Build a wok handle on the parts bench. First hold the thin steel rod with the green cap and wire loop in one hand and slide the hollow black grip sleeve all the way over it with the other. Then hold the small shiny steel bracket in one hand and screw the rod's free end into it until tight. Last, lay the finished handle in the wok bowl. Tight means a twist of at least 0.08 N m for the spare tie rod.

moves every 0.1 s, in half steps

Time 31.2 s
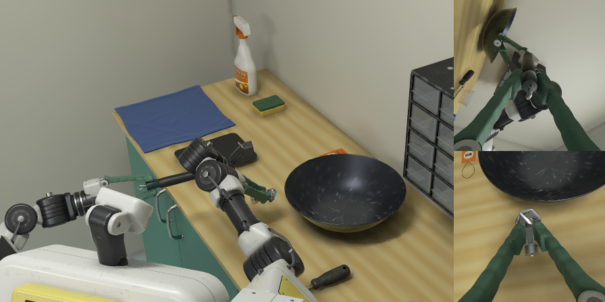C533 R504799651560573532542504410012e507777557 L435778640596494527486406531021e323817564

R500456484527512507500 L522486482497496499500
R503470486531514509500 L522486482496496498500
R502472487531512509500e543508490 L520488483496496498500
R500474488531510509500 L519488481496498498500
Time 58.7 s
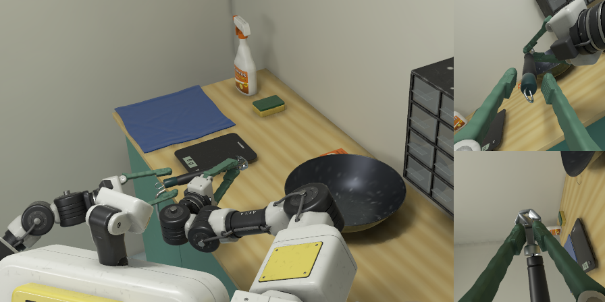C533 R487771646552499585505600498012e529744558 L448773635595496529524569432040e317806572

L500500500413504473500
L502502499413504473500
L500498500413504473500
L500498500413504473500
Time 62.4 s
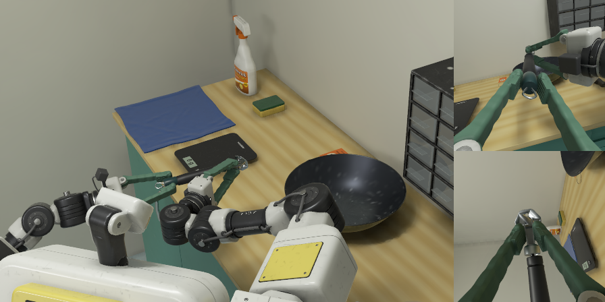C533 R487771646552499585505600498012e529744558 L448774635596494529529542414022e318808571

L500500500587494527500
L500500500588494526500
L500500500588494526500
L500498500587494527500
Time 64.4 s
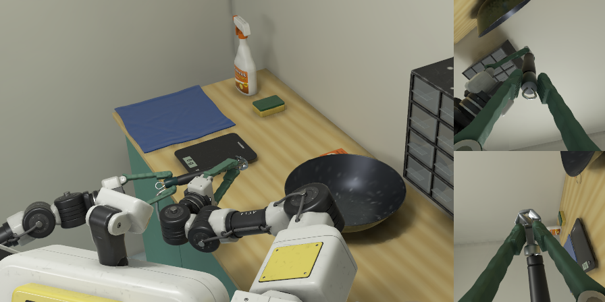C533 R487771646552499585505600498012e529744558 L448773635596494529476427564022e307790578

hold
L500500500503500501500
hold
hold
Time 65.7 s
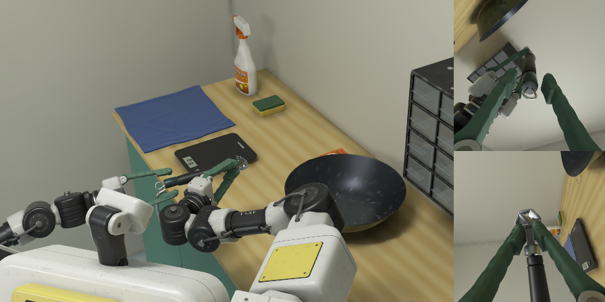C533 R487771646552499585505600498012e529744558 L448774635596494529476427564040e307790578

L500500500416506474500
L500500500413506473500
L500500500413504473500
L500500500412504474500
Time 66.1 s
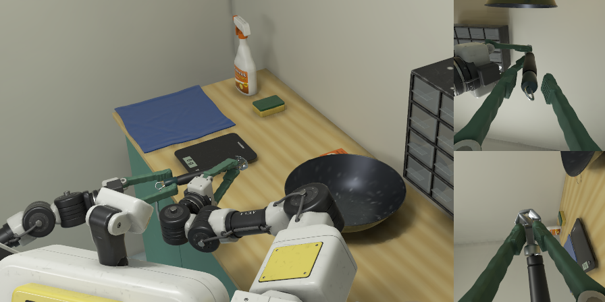C533 R487771646552499585505600498012e529744558 L448774635596494529471494595040e308794577

L500500500412506474500
L500500500413506473500
L500500500413504473500
L500500500413504476500
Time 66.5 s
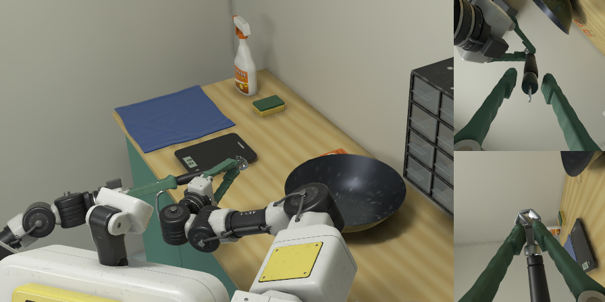C533 R487771646552499585505600498012e529744558 L448774635595494529480560577040e310798575

L500500500412506474500
L500498500413506473500e507512496
L500500500413506473500
L500500500412506474500
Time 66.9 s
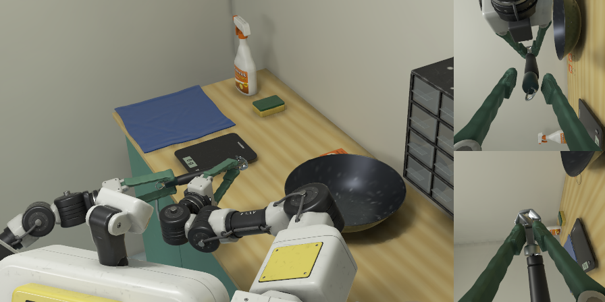C533 R487771646552499585505600498012e529744558 L448773635596494529497595530040e312801574

L500500500412504474500
L500500500414504475500
L500500500414506475500
L500500500412506474500
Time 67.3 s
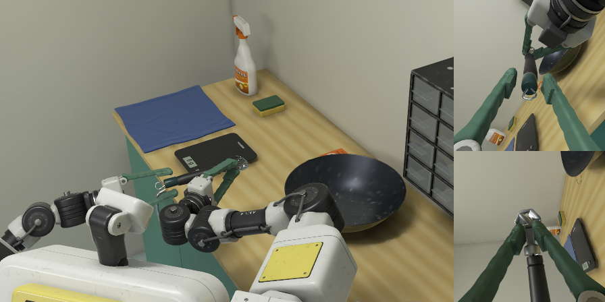C533 R487771646552499585505600498012e529744558 L448773635596494529518588456040e315805573

L500500500412506474500
L502500499413504473500
L500500500413504473500
L500500500413506473500
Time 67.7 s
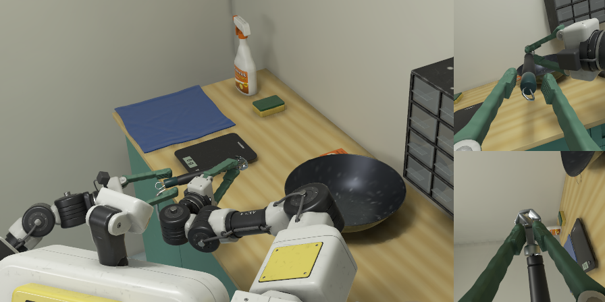C533 R487771646552499585505600498012e529744558 L448774635595494529529536411040e319809571

L501498502413506473500
L500500500412506474500
L500502500413506476500
L500500500413506473500
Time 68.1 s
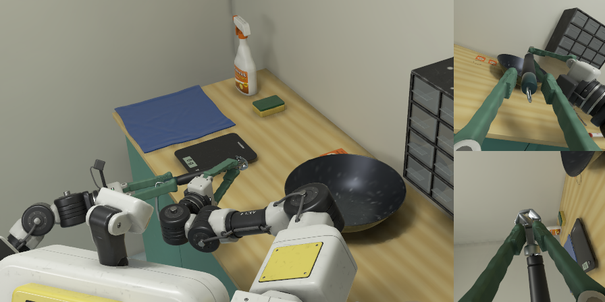C533 R487771646552499585505600498012e529744558 L448774635596495529526467409040e323813570

L500500500413506473500e515512493
L502500499412506474500
L500498500412504474500
L500500500413506473500
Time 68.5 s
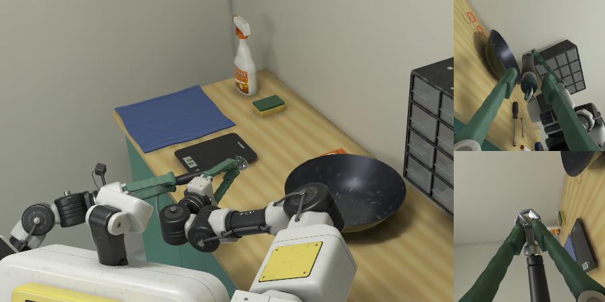C533 R487771646552499585505600498012e529744558 L448774635595494529510413451040e327816568

L500500500413506473500
L500500500420504476500
L500500500451502485500
L502500499484502496500
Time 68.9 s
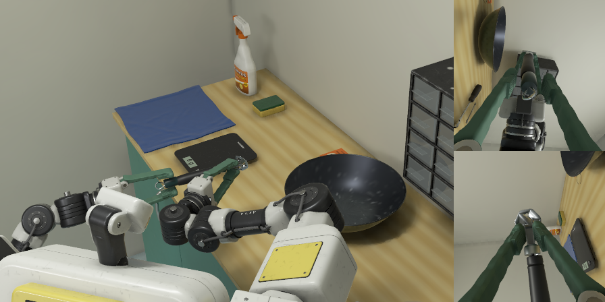C533 R487771646552499585505600498012e529744558 L448774636595494529493400504040e331819567

hold
hold
L499500498500500500460
hold
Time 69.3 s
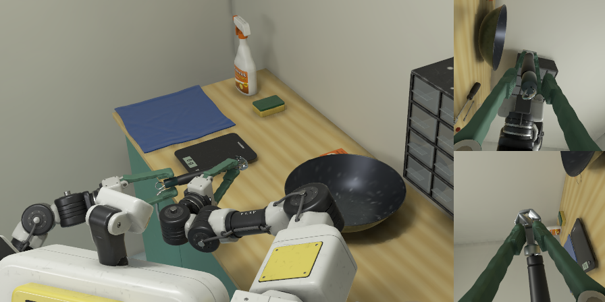C533 R487771646552499585505600498012e529744558 L448774635596495529493400505040e331818567

hold
hold
hold
hold
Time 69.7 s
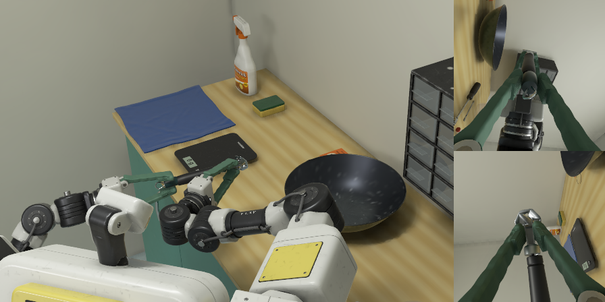C533 R487771646552499585505600498012e529744558 L448774635596495529493400505022e331818567

L500498500507500500500
L500498500540498511500
L500500500572496522500
L500500500584494526500
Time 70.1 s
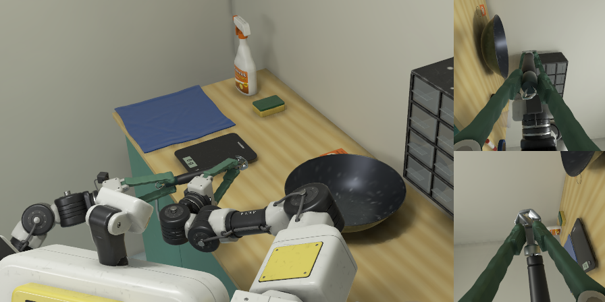C533 R487771646552499585505600498012e529744558 L448774635596494529504405468022e329817568

L500500500586494525500
L500498500588496526500
L500500500588496526500
L500498500588494526500
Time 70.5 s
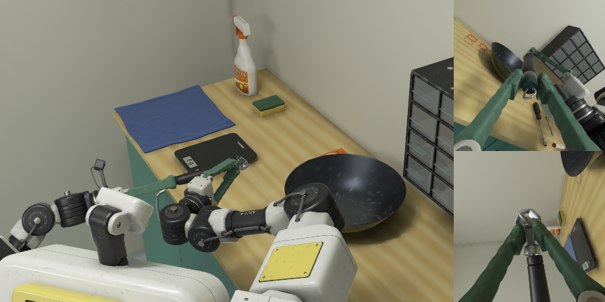C533 R487771646552499585505600498012e529744558 L448774636596494529522449417022e324814569

L500498500587494527500
L500498500587496527500
L500500500588496526500
L500502500588496526500
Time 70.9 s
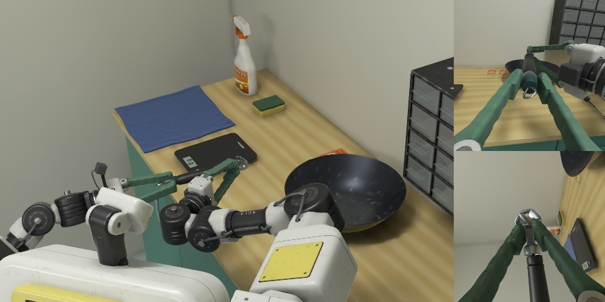C533 R487771646552499585505600498012e529744558 L448773636596494529529517406022e320810571

L500500500587494527500
L502500499587494527500
L502500499587494527500
L500500500587496527500
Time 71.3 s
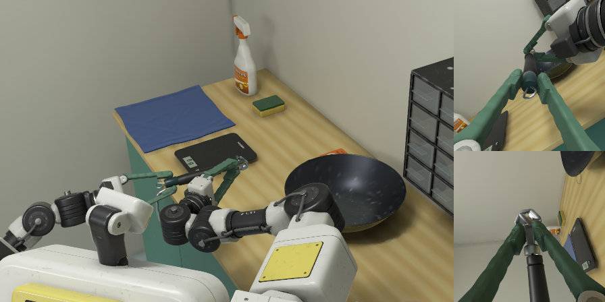C533 R487771646552499585505600498012e530744558 L449773635596495529523577440022e317806572

L500500500587496527500
L500500500588496526500
L500500500588494526500e484478508
L500500500587494527500
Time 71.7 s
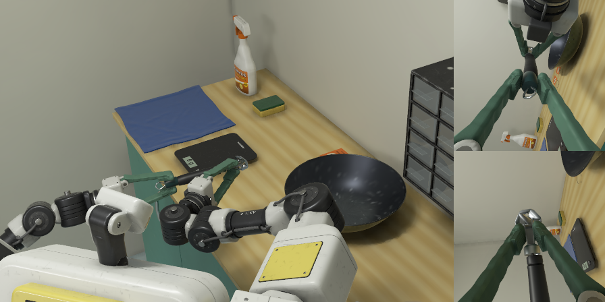C533 R487771646552499585505600498012e529744558 L448773635596495529505600503022e313802574

L500500500587494527500
L500500500588496526500
L502500499588496526500
L502500499587494527500
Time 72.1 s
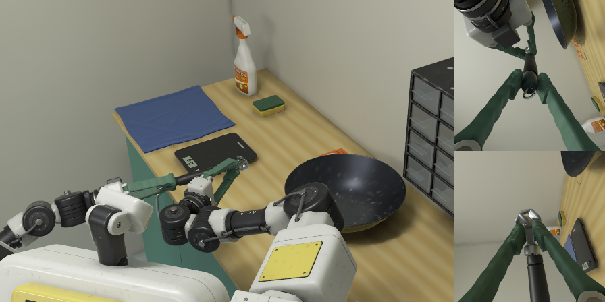C533 R487771646552499585505600498012e529744558 L448773636596495529484575565022e311798575

L500500500586496525500
L500500500587496524500
L500500500588496526500
L502500499587494527500
